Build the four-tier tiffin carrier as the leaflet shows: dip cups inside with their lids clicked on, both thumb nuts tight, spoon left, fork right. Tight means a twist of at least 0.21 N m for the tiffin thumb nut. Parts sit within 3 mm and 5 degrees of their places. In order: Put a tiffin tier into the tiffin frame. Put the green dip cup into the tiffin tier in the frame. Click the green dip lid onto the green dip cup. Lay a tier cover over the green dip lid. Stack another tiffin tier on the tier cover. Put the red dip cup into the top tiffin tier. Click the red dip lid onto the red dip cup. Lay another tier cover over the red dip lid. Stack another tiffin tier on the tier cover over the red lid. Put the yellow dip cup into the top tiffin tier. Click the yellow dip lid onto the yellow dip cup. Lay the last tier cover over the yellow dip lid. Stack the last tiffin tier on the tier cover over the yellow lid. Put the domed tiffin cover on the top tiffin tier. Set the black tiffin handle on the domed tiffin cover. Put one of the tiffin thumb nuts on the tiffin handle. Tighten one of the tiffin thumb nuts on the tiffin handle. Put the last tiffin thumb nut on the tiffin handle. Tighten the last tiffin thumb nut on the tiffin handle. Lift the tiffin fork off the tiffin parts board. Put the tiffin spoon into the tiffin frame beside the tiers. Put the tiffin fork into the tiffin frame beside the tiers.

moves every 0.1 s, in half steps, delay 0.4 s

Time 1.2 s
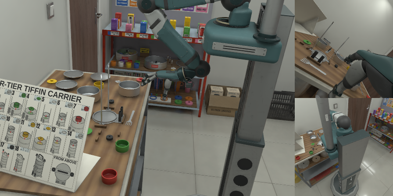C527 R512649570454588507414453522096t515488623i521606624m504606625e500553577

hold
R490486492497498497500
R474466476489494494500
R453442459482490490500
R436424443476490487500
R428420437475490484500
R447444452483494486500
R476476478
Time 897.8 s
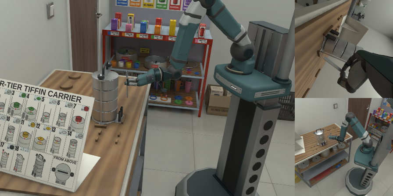C527 R479646583409525533463483409000t517535606i519554608m506544564e560549600

R506500499512498511500
R506498499512498513500
R506498499512498513500
R506498499512500511500
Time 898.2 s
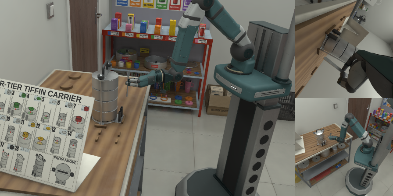C527 R480645583407515533465488407000t517535606i519554608m506544564e558551599

R506498499512500511500
R509498498510498510500
R513500497508498510500
R509500498507500508500
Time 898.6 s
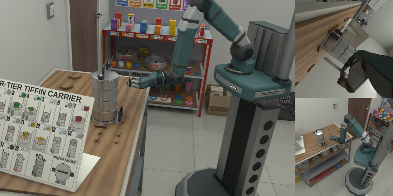C527 R481645582406506533467492406000t517535606i519554608m506544564e557553598

hold
hold
hold
hold
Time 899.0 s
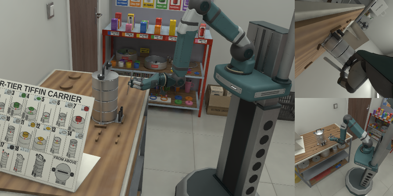C527 R483644582405495532468497405000t517535606i519554608m506544564e555556597

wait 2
R505500477502496498500
R510500453504490499500
R516500436504486501500
R517502432504486501500
R517504428503484503500
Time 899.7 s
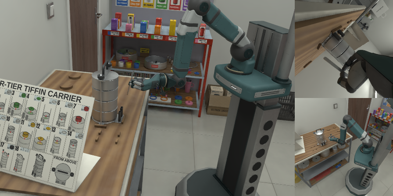C527 R483644582405494532468498405000t517535606i519554608m506544564e555556596

R520504427501484504500
R520502427501484504500
R520502427501486504500
R517502432501486506500
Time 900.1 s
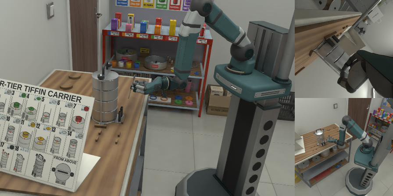C527 R486644570403494524476500403000t517535606i519554608m506544564e557556592

R515502440499488506500
R510502463
R505500485
R503498497
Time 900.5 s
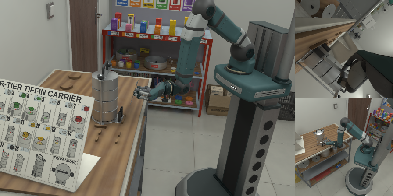C527 R489645556401490514486501401000t517535606i519554608m506544564e558558585

R500498498500500500500
R500500498
hold
hold
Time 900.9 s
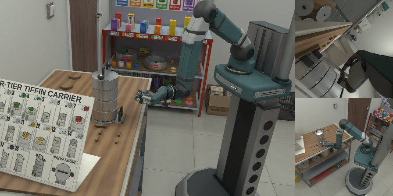C527 R491645547401488508492500400000t517535606i519554608m506544564e559560581

hold
R496498499500500498500
R490498498501500496500
R488498497499500494500
R488500497499500494500
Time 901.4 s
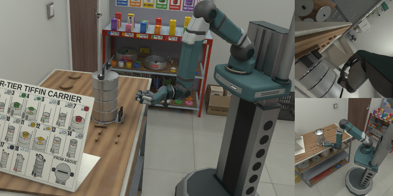C527 R491645547401488508492500400000t517535606i519554608m506544564e559560580

R488500497
R488500497501500496500
R488500497501500494500
R488498497499500494500
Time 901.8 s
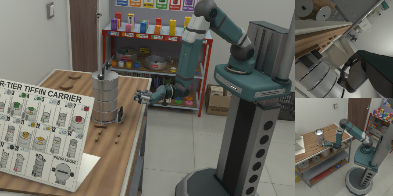C527 R490645547401491508492500400000t517535606i519554608m506544564e560559581

R488498497499500494500
R488498497499500494500
R488498497501500494500
R488500497501500494500
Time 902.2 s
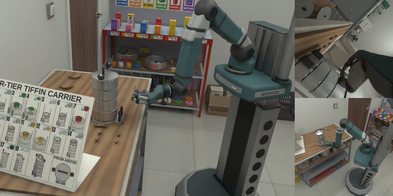C527 R487645546401494509491501400000t517535606i519554608m506544564e560558582

R488500497499500496500
R488500497499500496500
R488500497499500494500
R488498497501500494500
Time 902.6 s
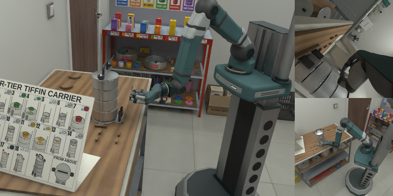C527 R484645545400499509491502400000t517535606i519554608m506544564e561556583

R488498497501500494500
R488498497499500496500
R488498499499502496500
R488500499499500494500
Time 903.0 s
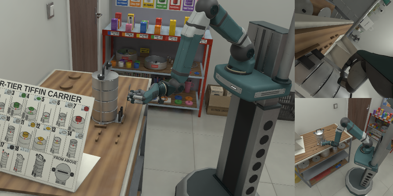C527 R482645545401502510490501401000t517535606i519554608m506544564e561556583

R488500497499500494500
R488498497499500494500
R488498497501500494500
R488500497501500496500
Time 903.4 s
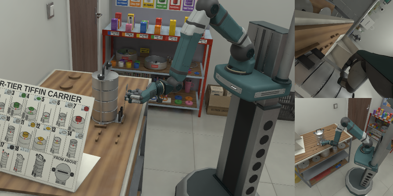C527 R479645544401506511489502401000t517535606i519554608m506544564e561555584

R490500498499500496500
R488500497499500494500
R488498497499500494500
R490498498501500496500
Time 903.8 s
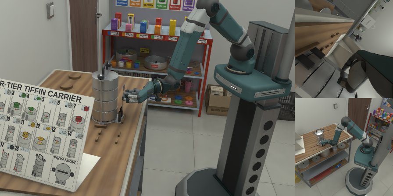C527 R477645544401509511489502401000t517535606i519554608m506544564e562554585

R494498499500500498500
hold
hold
hold
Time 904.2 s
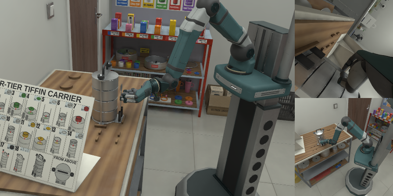C527 R475645543402513512488502401000t517535606i519554608m506544564e562554585

hold
hold
R500500500
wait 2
R498504498
R498506498
R498508498
R500506500
R500504500
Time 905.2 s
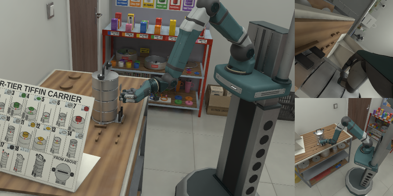C527 R474645543402513512488503401000t517535606i519554608m506544564e562554585

hold
hold
hold
hold
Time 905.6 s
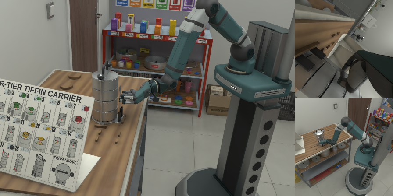C527 R474646543402513512488503401000t517535606i519554608m506544564e561555585

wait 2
R500508500
R502518500500500502500
R502524500499500504500
R504526501501500506500
R504528501500500508500
R504530501500500508500
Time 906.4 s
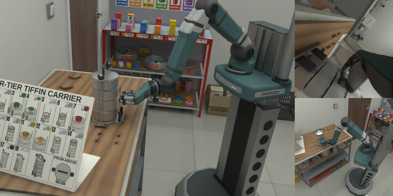C527 R474648543402513512488503401000t517535606i519554608m506544564e560556584

R502526500501500506500
R502522500501500504500
R502516500
R500512500
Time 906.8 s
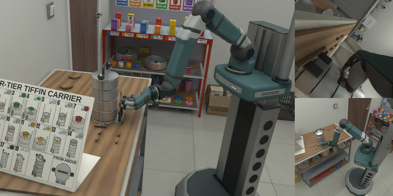C527 R475654543401508512489502401000t517535606i519554608m506544564e556562582

hold
R498504502498500498500
R498502502499500496500
hold
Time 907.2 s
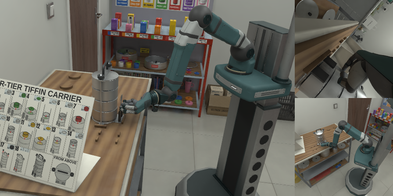C527 R475657543401506511489502401000t517535606i519554608m506544564e555566581

R498502500501500496500
R498502500501500496500
R498502502499500496500
R498502502499500496500
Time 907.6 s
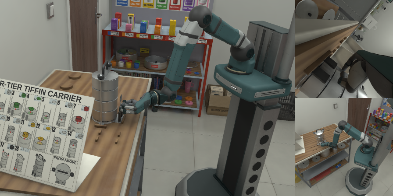C527 R475657543401507512488502401000t517535606i519554608m506544564e555566581

R498502502501500496500
R496502499501500496500
hold
R498502500499500496500
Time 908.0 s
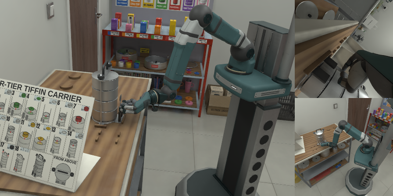C527 R474657543401510512488502401000t517535606i519554608m506544564e555565581

hold
hold
hold
hold
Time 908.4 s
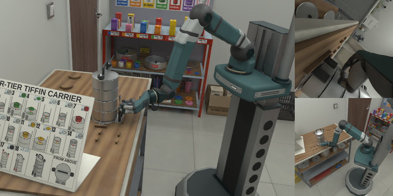C527 R474657543401512512488502401000t517535606i519554608m506544564e555564581

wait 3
Rt500501499i501498499
Rt501500500i500499500
Rt500498500i500502500
Rt500495500i499505500
Rt500492500i499510499m500500502
Rt500497501i499508500m500500506
Rm500500506
Rm500500506
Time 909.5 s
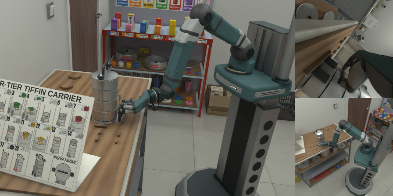C527 R474658543402514512488502401001t517534606i519555608m506544564e556564582

R506498501m500500504
R516496499500498500500
R533488497500496500500m500500502
R548474494500494500500
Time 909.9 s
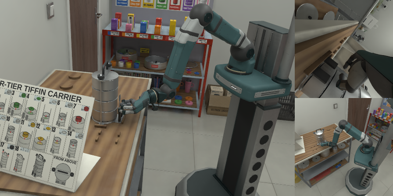C527 R474658543402513512488502401010t517529607i518564608m506543569e556564582

R552462495500494500500
R550460494500494500500
R538470496
R519484498500498502500
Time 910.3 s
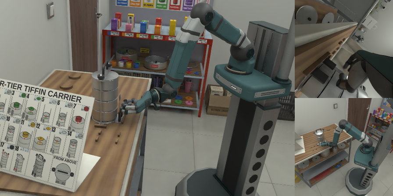C527 R478656543401513510490502401009t517530607i518564608m506543573e559560581

hold
R500500500500500500500
hold
R500500500
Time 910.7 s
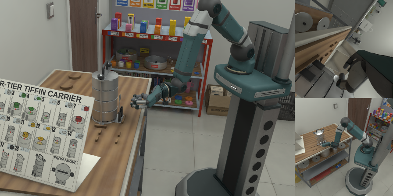C527 R488649542401513507493502400009t517530607i518564608m506543574e564553582

hold
hold
hold
R489498530495508493500t500497500i499504500
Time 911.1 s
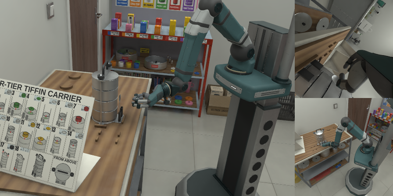C527 R488649541401513507494502400009t517530607i518564608m506543574e564553582

R478496563489516483500
R471494596483524474500
R471492616478530469500
R472490631475536466500
R475488636472538467500t500499499
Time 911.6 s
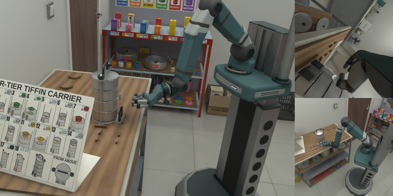C527 R487649543401515508492501400010t517529607i518565608m506543574e564553583

R482488639470540469500
R487486638468542469500
R492484641466546470500
R496482642465548472500
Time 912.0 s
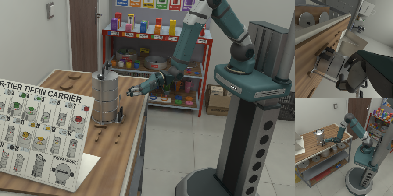C527 R482648566410537523471490405014t517527607i517568608m506543574e565546595

R498482643465548474500
R502478644465552474500
R506476642462554476500
R509476641461554479500
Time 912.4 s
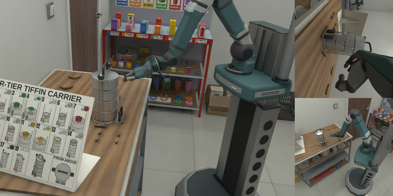C527 R480647593430562536442480421014t517526606i517568608m506543574e571539608

R510490635465552482500
R513506632466552485500
R516518634464554486500
R521524640464558488500
